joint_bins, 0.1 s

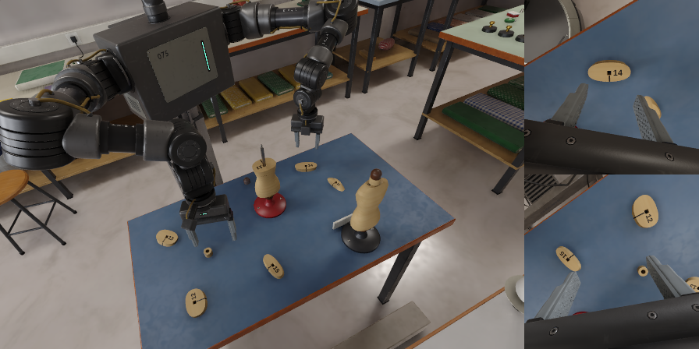R joints 106 31 -121 108 -69 -4 24, 532 -272 195, 15 -12 -98, -62 -78 -1, 91. L joints 96 34 -119 120 -65 -8 113, 430 240 123, 0 0 -100, 87 49 0, 62. Torso joints 768. Base. Camera 947 -413 809, -55 44 -71, 70 70 -11

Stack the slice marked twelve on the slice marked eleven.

123 133 129 117 128 133 141 211 128 128 128 128 128 128 128 145 128 128 128 128
